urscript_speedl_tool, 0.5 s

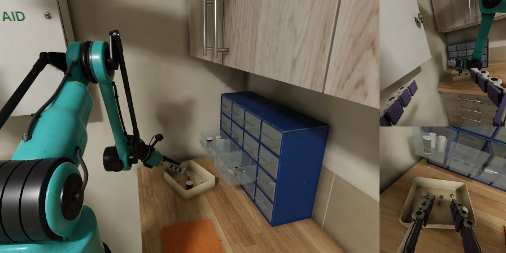R -66 522 859, 71 60 36, 45 0 -89, 40. L -600 244 658, 82 7 57, 57 -2 -82, 116. Camera 625, -1 37 93, 100 3 0

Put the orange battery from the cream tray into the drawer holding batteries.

speedl(in_tool([-0.023, -0.004, 0.090, -0.01, 0.00, -0.01]), a=5) # right
rq_move(167) # right
speedl(in_tool([0.000, 0.000, 0.000, 0.00, 0.00, 0.00]), a=5) # left
rq_move(0) # left
